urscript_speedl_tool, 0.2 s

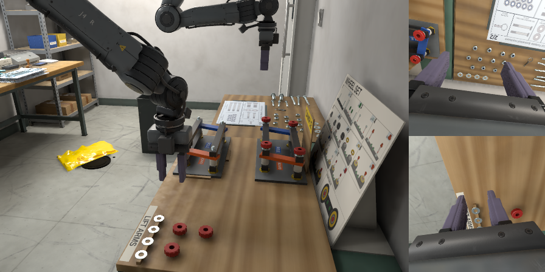R -80 383 683, 0 100 0, 99 0 -17, 38. L 227 217 1239, 0 100 0, 19 0 98, 94. Base. Camera 1267, 0 38 92, 100 1 0

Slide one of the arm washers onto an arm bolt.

speedl(in_tool([-0.186, -0.049, 0.078, 0.00, 0.00, 0.00]), a=5) # right
rq_move(151) # right
speedl(in_tool([0.000, 0.000, 0.000, 0.00, 0.00, 0.00]), a=5) # left
rq_move(0) # left
set_base([0.000, 0.000, 0.00])
